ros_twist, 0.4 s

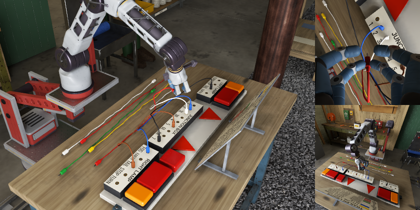R 875 49 1041, -14 42 -89, 83 -44 -34, 20, tips 18 -18 131, 18 18 131, -18 11 144, -18 -11 144. Base. Camera 1449 -960 1807, -45 67 -60, 83 56 1

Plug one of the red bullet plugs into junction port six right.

twist: {linear: {x: 0.087, y: -0.221, z: -0.027}, angular: {x: -0.86, y: 0.17, z: -0.74}}
gripper: {position: 0.019}
thumb: {thumb_x: 0.000, thumb_y: 0.000, thumb_z: 0.000}
index: {index_x: 0.000, index_y: 0.000, index_z: 0.000}
middle: {middle_x: 0.000, middle_y: 0.000, middle_z: 0.000}
ring: {ring_x: 0.000, ring_y: 0.000, ring_z: 0.000}
cmd_vel: {linear: {x: 0.000, y: 0.000}, angular: {z: 0.000}}
